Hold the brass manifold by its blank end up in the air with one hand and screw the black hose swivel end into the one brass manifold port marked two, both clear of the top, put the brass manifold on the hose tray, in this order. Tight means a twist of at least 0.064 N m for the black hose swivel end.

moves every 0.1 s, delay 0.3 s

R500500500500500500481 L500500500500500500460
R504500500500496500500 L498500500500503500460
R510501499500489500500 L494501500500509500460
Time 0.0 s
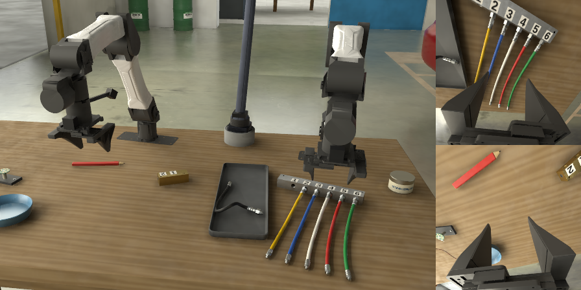C523 R421619514501600503597499474075 L564621476500600502597501474075

R519502499500479500500 L489502500500517500480
R529503499499470500500 L483503500500525500500
R533503500499465499500 L479505499500529500500
R532503500498462499500 L477506499500531500500
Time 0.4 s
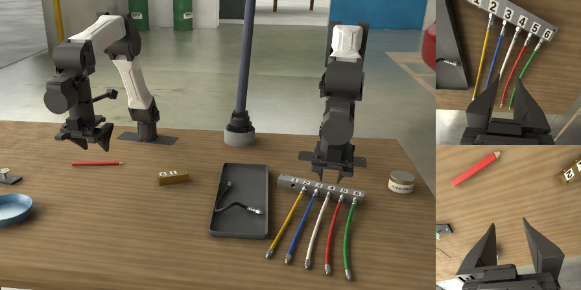C523 R423620514501600504599499483056 L563621476500600502594501467030

R529503500498462500500 L477506498499531499500
R530504501499462500500 L476505497499531499500
R532505502499462500500 L475505497499531499500
R532506503499462500500 L474505498500531500500
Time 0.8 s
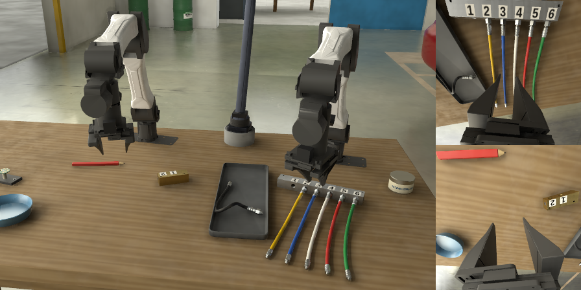C523 R435621513501600503596498528056 L555623476501600502576501435030

R533505504499462500500 L474505500500531500500
R533504505499462500500 L473505500499531500500
R533504506499462500500 L472505501499532499500
R532504507499462500500 L470504501500532499500
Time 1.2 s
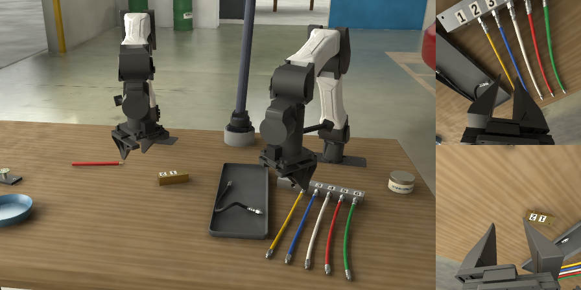C523 R447624514500600502571498571056 L545625476502600501544500410030

R532505508499462500500 L469505502500531499500
R533505510498462500500 L469505503500531499500
R534506511498462500500 L471507505500530499500
R533506510499463500500 L472510506500529499500
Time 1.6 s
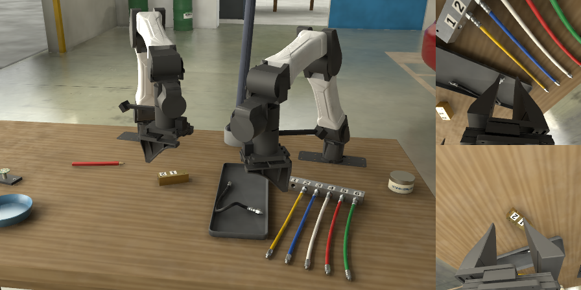C523 R460626516500600502528498596056 L535626476503600500504500400030

R525511507499472500500 L479514505500521500500
R514517504499484500500 L488519503500512499500
R506518503 L496519501
R502511501 L499515500
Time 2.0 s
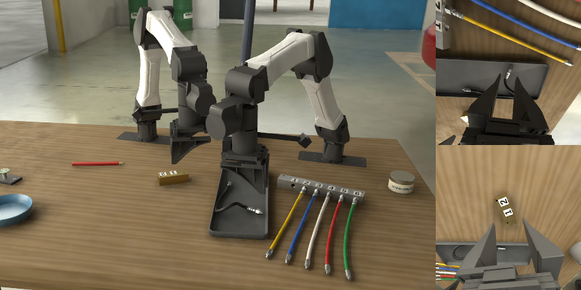C523 R473628520500600501480499598056 L524629478503600499467500406030

R501505499499499501500
L499504500500501500500
hold
hold
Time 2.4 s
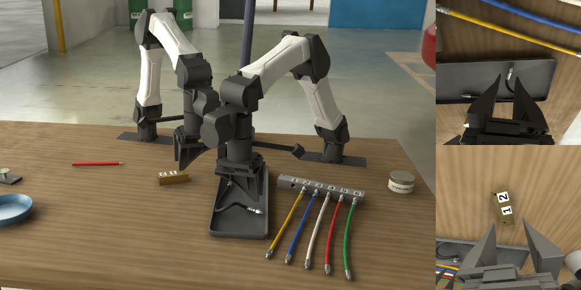C523 R475634521501600500472500596056 L522634478503600499461500408030

R500503501 L500503501
R501506500501499501500 L500505500500503499500
R502509499501498501500 L498507500500505499500
R504513499 L499510498500508500500
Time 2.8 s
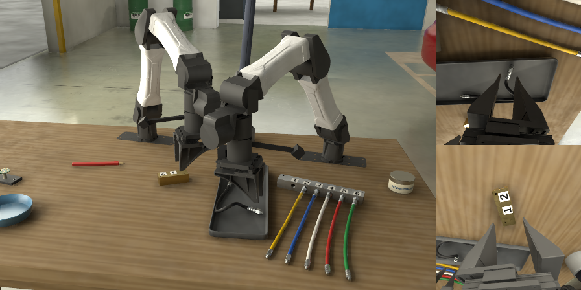C523 R475633521500600499472501596056 L522634478503600498461500408030

R505515499500498500500 L498512497500509500500
R504518499500498500500 L498515498500508499500
R502518499 L499513498500506500500
R500515500 L500512499
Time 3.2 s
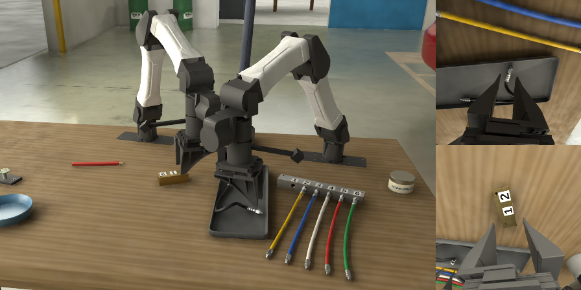C523 R477637520499600499472501596056 L522637478503600498455500411030

R500511500 L499510501
R500507501 L499506501
R501505501
hold
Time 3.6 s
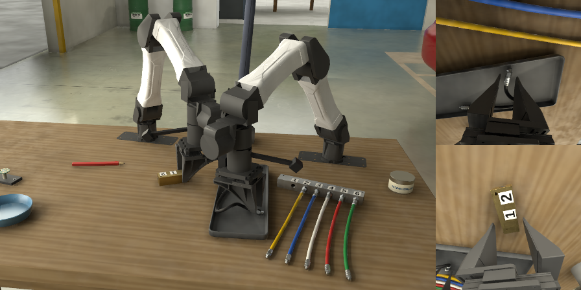C523 R477642520500600500469500595056 L522641477503600498449500414030

hold
hold
R498506503500499500488 L502507501500500499496
R496509504500499500478 L503510501500500499489
R497507504 L503510500
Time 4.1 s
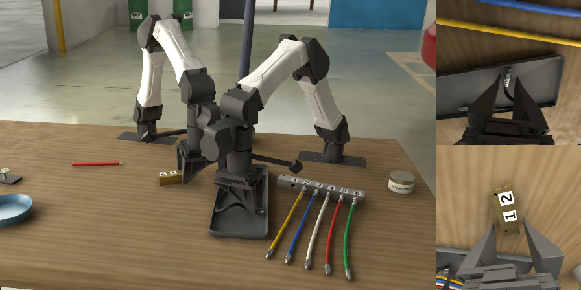C523 R477643520500600500469501595056 L521641477502600498449499414030

L500507500
hold
R498504504502500501466 L500505501501501500490
L501505500
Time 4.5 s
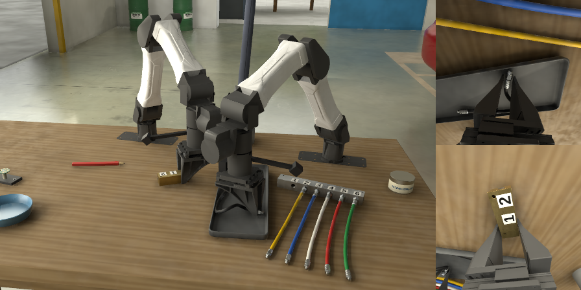C523 R477644520501600498469502595034 L522644477503600498449499414019

R498504502
L501505501501500499500
hold
R498504502 L502505500501500499490
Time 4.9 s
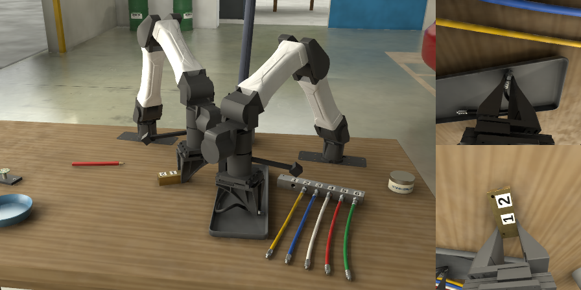C523 R477644521501600499469501595030 L522643477502600498449499414013

hold
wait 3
R498493501500499501500 L502494501
R499482499499500501500 L502481501501500500500
R499468495498504500500 L501464501499500501500
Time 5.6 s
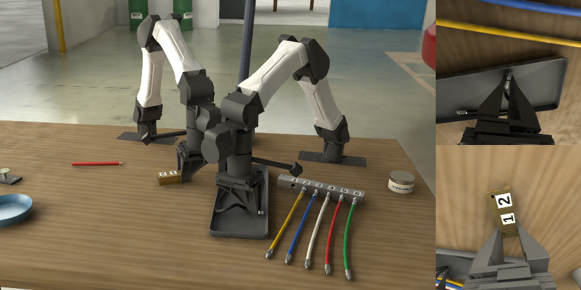C523 R477644521501600499469501595030 L522643477503600497449499414012

R502457489495508496500 L499449499497500503500
R509461484494515490500 L498442498493498506500
R511473481494523486500 L497443498490496507500
R513483479495528483500 L500450499486491508500
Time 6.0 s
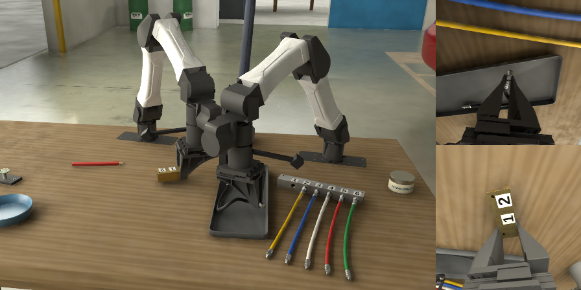C523 R476640521499600502472498596030 L523636478503600498449500414012

R513488479496530482500 L499457501482486509500
R515488477498530482500 L498463503479482511500
R517488476499530481500 L497468504479479512500
R518485474500529479500 L496471505479478514500
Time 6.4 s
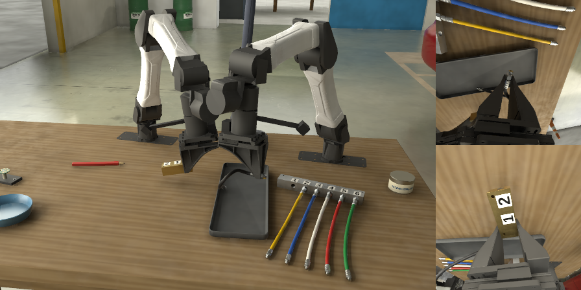C523 R481635516518598497501503600030 L522617477495599484457484411012

R518482474501529478500 L495473505480478517500
R518478471502528477500 L493474506480478519500
R519476470503527476500 L492475505482479521500
R519472468504526474500 L489476506483480523500
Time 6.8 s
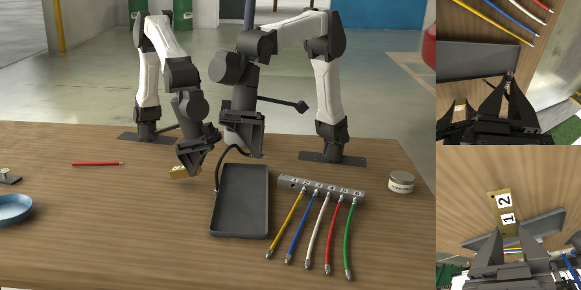C523 R487634510538592490539494592030 L521606478489589457486455412012

R518469468504525473500 L488478506484481524500
R516463468505523472500 L486480506485481525500
R514457469506522470500 L484481506486482527500
R511453470508520469500 L483482505487483528500
